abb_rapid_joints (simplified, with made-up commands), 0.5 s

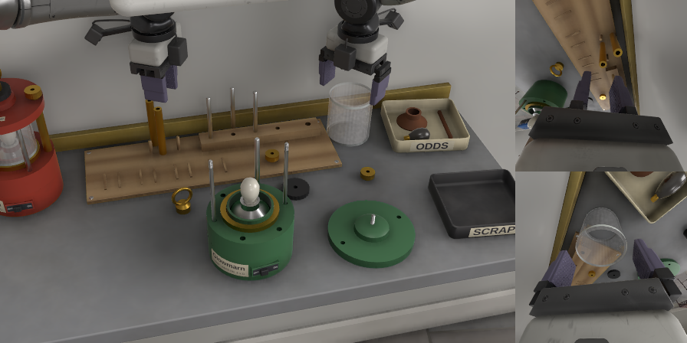R joints 37 39 -81 83 50 -62 -79, 419 -241 102, 0 0 -100, -76 -65 0, 94. L joints 38 25 -79 87 44 -76 -57, 419 99 146, 0 0 -100, 87 -49 0, 32. Torso joints 644. Base. Camera -558 140 786, 74 -16 -65, -21 -98 0
T_ROB_R: MoveAbsJ [36.7,38.9,-81.3,83.5,49.6,-61.5,-78.9], v10, fine, tool0;
T_ROB_R: g_MoveTo 94.0;
T_ROB_L: MoveAbsJ [37.7,25.3,-78.6,87.3,43.8,-76.0,-56.6], v10, fine, tool0;
T_ROB_L: g_MoveTo 32.1;
Set_torso [644.5];
Set_base [0.0,0.0,0.0];

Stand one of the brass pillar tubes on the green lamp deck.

T_ROB_L: MoveAbsJ [36.7,23.6,-79.0,81.9,43.0,-72.2,-58.7], v60, fine, tool0;
